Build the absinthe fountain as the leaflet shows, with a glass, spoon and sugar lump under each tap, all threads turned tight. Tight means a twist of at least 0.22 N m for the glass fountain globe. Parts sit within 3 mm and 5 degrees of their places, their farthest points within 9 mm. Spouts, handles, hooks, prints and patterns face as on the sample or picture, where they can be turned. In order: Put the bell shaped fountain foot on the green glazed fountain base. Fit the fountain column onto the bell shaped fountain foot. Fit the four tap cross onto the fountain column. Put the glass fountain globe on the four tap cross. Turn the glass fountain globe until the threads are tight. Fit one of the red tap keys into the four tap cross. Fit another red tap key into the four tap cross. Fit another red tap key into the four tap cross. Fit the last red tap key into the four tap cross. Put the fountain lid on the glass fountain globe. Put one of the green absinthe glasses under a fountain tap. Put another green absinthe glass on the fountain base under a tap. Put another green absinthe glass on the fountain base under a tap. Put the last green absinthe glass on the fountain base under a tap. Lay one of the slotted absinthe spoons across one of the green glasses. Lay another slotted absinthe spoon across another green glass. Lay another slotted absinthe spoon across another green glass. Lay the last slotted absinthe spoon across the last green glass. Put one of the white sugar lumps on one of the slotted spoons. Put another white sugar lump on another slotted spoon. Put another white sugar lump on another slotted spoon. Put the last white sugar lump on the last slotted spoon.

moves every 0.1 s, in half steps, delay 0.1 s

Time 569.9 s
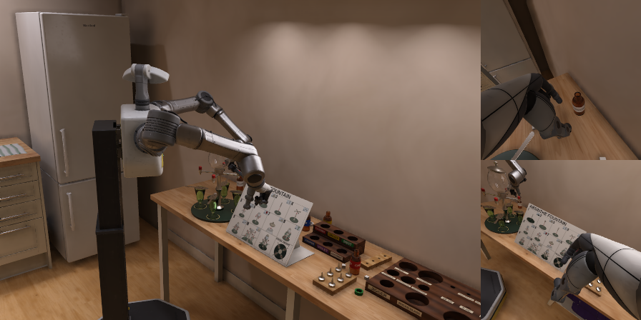C518 R515663620477595519564501576020t516526622i517576624m507547580r489543571e439576567 L504709849532593520557498418028t514479634i516418636m507453580r489456571e447601843

L564572481502526489500t501493500i500506500
L553570475502526488500t501498500i500506500
L537564469501526484500t500499500i500506499m500500499e529548467
L519552468502522486500i500502500m499500500e520538474
L504534475500514488500t501497500
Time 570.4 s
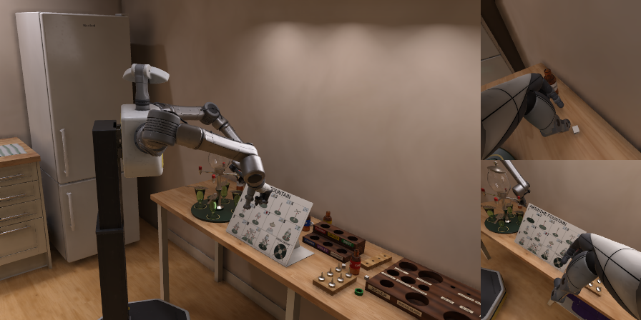C518 R515663620476595519565501576020t516526622i517576624m507547580r489543571e439576567 L519728842545588512536494407016t515473634i517429635m507453580r489456571e456616834

L497518484501508492500i500503499
Lt500499500i499500500
Lt500499500
hold
L496500501
hold
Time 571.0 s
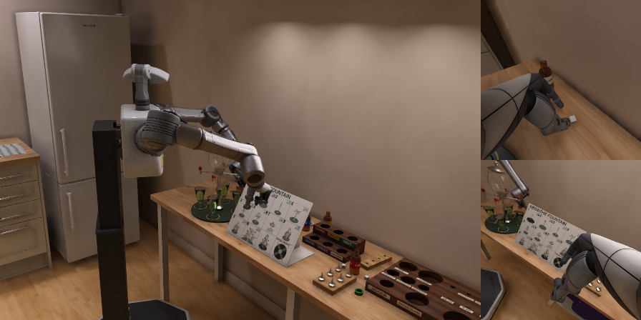C518 R515663620476595519565501576020t516526622i517576624m507547580r489543571e439576567 L520731839549586510531493405014t515471634i516429636m506453580r489456571e457619832

hold
hold
L498498502
hold
L496498503
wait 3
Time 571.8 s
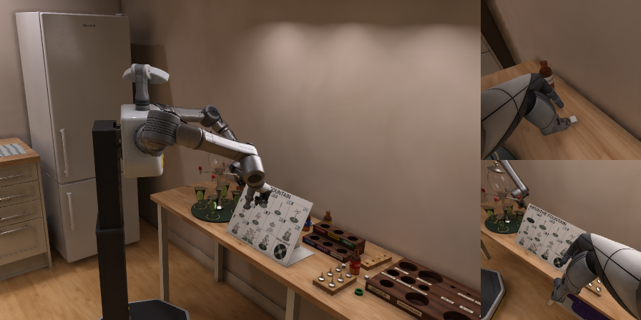C518 R515663620476595519565501576020t516526622i517576624m507547580r489543571e439576567 L519731839549586510531493405014t515471634i516429636m506453580r489456571e457619832

L506512501i501500500
L514526502
L519534505
L521534505500500498500i499500500
L515528504
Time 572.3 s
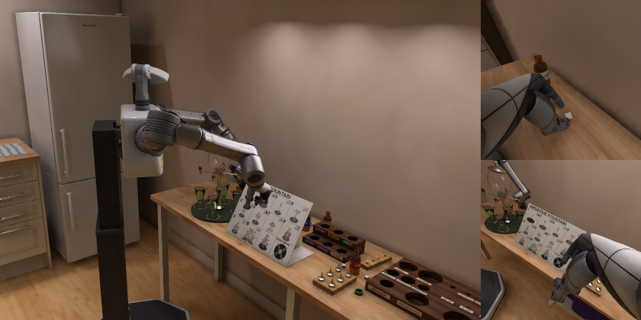C518 R515663620476595519565501576020t516526622i517576624m507547580r489543571e439576567 L524738840549586510532493405014t515471634i517429636m506453580r489456571e459626828

L509518503
L502508502
hold
L498498502
Lt500499500i500503500
Lt501496500i501506500
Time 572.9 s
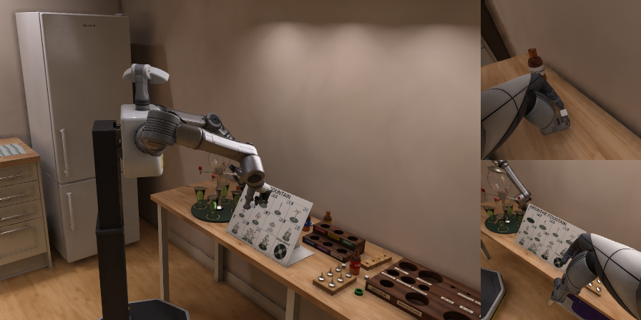C518 R515663620476595519565501576020t516526622i517576624m507547580r489543571e439576567 L525741840550586510531493405014t515471634i516428636m506453580r489456571e459629827

Li501506500
Lt500496500i500506499
Lt501496500i500506499
L498498500i500505500
Lt500499500i500501500
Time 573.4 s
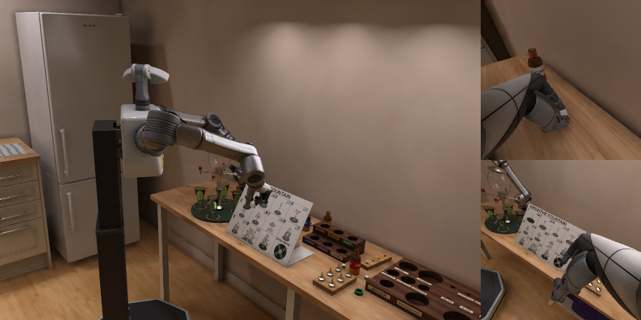C518 R515663620476595519565501576020t516526622i517576624m507547580r489543571e439576567 L525741840550586510531493405004t516466634i517437636m506453580r489456571e459629827

Lt500495498i500504498m500500499r500500499
Lt501491497i502508496m501500496r500500497
Lt501489497i502510497
Lt501490497m500500497r500500497
Lt501490497m500500497r500500497
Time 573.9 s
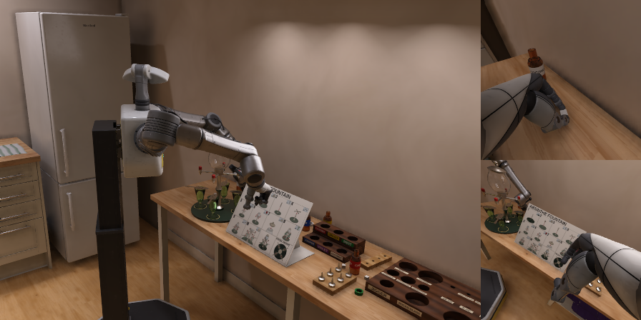C518 R515663620476595519565501576020t516526622i517576624m507547580r489543571e439576567 L525741840550586510531493405003t516464634i518438635m507453577r489456568e459629827

Lt500490497i501510496m500500497r500500497
Lt500491497m500500497r500500497
Lt500491497m500500497r500499497
L498496500t501490498m500500497r500499497
L498484500t501490497m500500497
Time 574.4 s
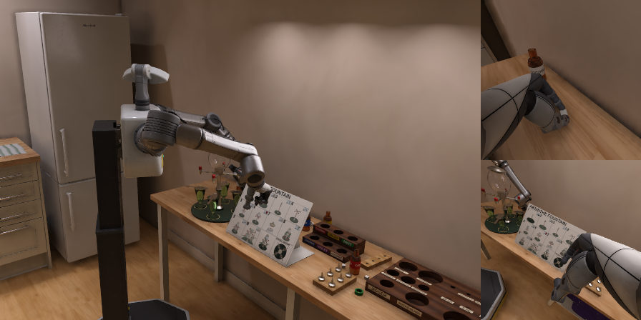C518 R515663620476595519565501576020t516526622i517576624m507547580r489543571e439576567 L525741840550586510531493405003t516465634i517438635m507452572r489456563e459629827

L498466502500502500500t501490497m500500497r500499498
L502448502498508500500t501489497m500499497
L509432503500516500500t501490497r500499499
L514414502500524500500t501490497r500499499
L518404501500532500500t501490497
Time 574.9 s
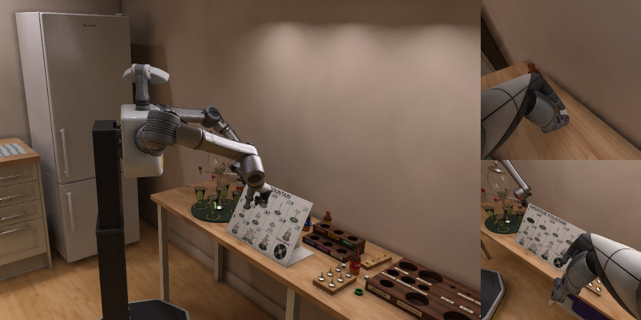C518 R515663620476595519565501576020t516526622i517576624m507547580r489543571e439576567 L528726840551586505521493402004t516465634i517438635m507451568r489454560e457616833

Re506506499 L516402501500534500500t501490497e476416528
L509406503500534500500t501490497
L490414502498536500500t501490497
L470426501498536500500t501490497
L450440502500536500500t501490497
